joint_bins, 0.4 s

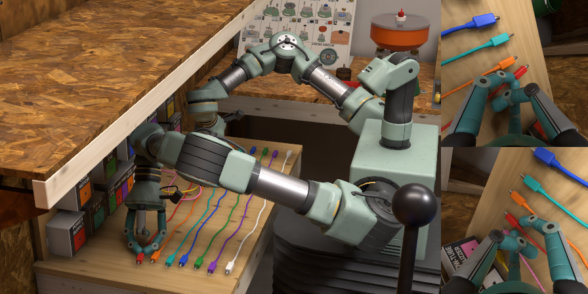R joints 121 22 -125 93 -124 121 102, 531 -263 18, 5 -59 -81, -7 81 -59, 27, tips 0 28 102, 16 8 146, -16 9 146. L joints 119 23 -125 86 -124 129 105, 521 283 15, -11 57 -81, -15 80 58, 13, tips 0 -28 102, 7 -3 143, -7 -3 143. Torso joints 46. Base. Camera -33 1433 846, 28 -86 -42, -95 -30 -1

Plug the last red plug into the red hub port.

128 128 128 128 128 128 128 59 128 128 128 129 132 129 126 130 130 128 128 128 128 128 128 128 0 128 128 127 128 127 128 128 127 128 128 128 128 128
